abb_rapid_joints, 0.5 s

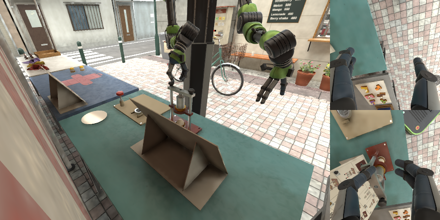R joints -20 14 96 -37 -92 -119, 560 -116 1065, 0 0 -100, -67 74 0, 42, tips 0 -29 145, 12 30 146, -12 30 146. L joints 4 42 45 -35 -107 -64, 658 323 1033, 0 0 -100, -58 82 0, 126, tips 0 75 145, 12 -74 147, -12 -74 147. Torso joints 821. Base. Camera 1359 -33 1358, -84 -17 -52, -17 98 -4
T_ROB_R: MoveAbsJ [-20.2,13.5,96.4,-36.8,-91.9,-119.3], vmax, fine, tool0;
T_ROB_R: g_MoveTo 42.1;
T_ROB_R: Set_thumb [0.0,-29.4,145.1];
T_ROB_R: Set_index [11.5,29.9,146.4];
T_ROB_R: Set_middle [-11.5,29.7,146.1];
T_ROB_L: MoveAbsJ [4.3,42.3,45.0,-35.1,-107.1,-63.7], vmax, fine, tool0;
T_ROB_L: g_MoveTo 126.1;
T_ROB_L: Set_thumb [0.0,75.2,145.4];
T_ROB_L: Set_index [11.5,-74.1,146.5];
T_ROB_L: Set_middle [-11.5,-74.1,146.5];
Set_torso [820.8];
Set_base [0.0,0.0,0.0];

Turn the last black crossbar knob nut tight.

T_ROB_R: MoveAbsJ [-16.5,16.6,92.4,-33.4,-86.1,-125.5], vmax, fine, tool0;
T_ROB_R: g_MoveTo 42.8;
T_ROB_R: Set_thumb [0.0,-30.6,145.0];
T_ROB_R: Set_index [11.5,30.0,146.3];
T_ROB_R: Set_middle [-11.5,29.8,146.1];
T_ROB_L: MoveAbsJ [4.1,41.8,46.1,-35.2,-107.6,-63.9], vmax, fine, tool0;
Set_base [0.6,0.7,0.1];
